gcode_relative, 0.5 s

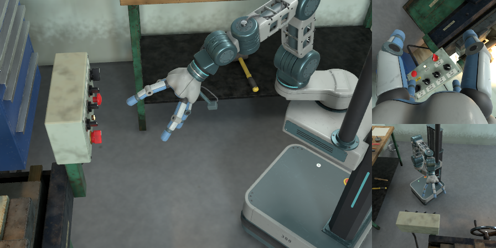R 360 601 165, 36 60 -71, 40 59 70, 160, tips 0 -93 157, 93 0 158, 0 93 158, -93 0 158. Camera -293 1273 1129, 43 -53 -73, -77 -64 1

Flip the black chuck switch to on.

G91 G1 X19.9 Y13.3 Z-6.7 A2.7 B-3.1 C-2.5 S160.4
